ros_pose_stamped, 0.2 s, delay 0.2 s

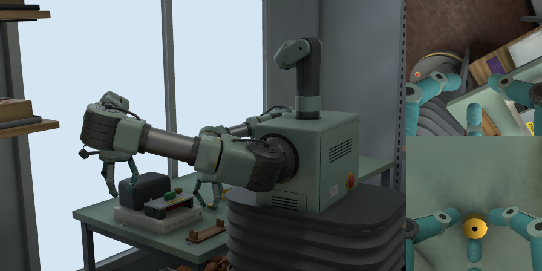R 512 -244 19, 0 0 -100, -90 -44 0, 38, tips 0 -27 147, 23 13 146, -23 13 146. L 510 215 196, 0 0 -100, 99 -11 0, 36, tips 0 26 147, 22 -13 146, -22 -13 147. Base. Camera -575 1279 658, 58 -79 -20, -81 -59 -3
right_pose: {position: {x: 0.5123, y: -0.2436, z: 0.0192}, orientation: {x: 0.847, y: -0.531, z: 0.001, w: 0.002}}
right_gripper: {position: 0.0378}
right_thumb: {thumb_x: 0.0000, thumb_y: -0.0274, thumb_z: 0.1469}
right_index: {index_x: 0.0229, index_y: 0.0133, index_z: 0.1464}
right_middle: {middle_x: -0.0233, middle_y: 0.0135, middle_z: 0.1465}
left_pose: {position: {x: 0.5100, y: 0.2151, z: 0.1960}, orientation: {x: -0.743, y: -0.669, z: 0.002, w: 0.000}}
left_gripper: {position: 0.0357}
left_thumb: {thumb_x: 0.0000, thumb_y: 0.0260, thumb_z: 0.1466}
left_index: {index_x: 0.0220, index_y: -0.0130, index_z: 0.1462}
left_middle: {middle_x: -0.0224, middle_y: -0.0131, middle_z: 0.1469}
base: {forward: 0.0000, left: 0.0000, turn_left: 0.000}

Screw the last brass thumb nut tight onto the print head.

right_pose: {position: {x: 0.5124, y: -0.2435, z: 0.0171}, orientation: {x: 0.847, y: -0.531, z: 0.001, w: 0.002}}
right_gripper: {position: 0.0301}
right_thumb: {thumb_x: 0.0000, thumb_y: -0.0219, thumb_z: 0.1469}
right_index: {index_x: 0.0194, index_y: 0.0113, index_z: 0.1464}
right_middle: {middle_x: -0.0198, middle_y: 0.0115, middle_z: 0.1464}
left_pose: {position: {x: 0.5101, y: 0.2151, z: 0.1960}, orientation: {x: -0.743, y: -0.669, z: 0.002, w: 0.000}}
left_gripper: {position: 0.0355}
left_thumb: {thumb_x: 0.0000, thumb_y: 0.0259, thumb_z: 0.1466}
left_index: {index_x: 0.0221, index_y: -0.0129, index_z: 0.1462}
left_middle: {middle_x: -0.0227, middle_y: -0.0133, middle_z: 0.1470}
base: {forward: 0.0000, left: -0.0001, turn_left: 0.000}
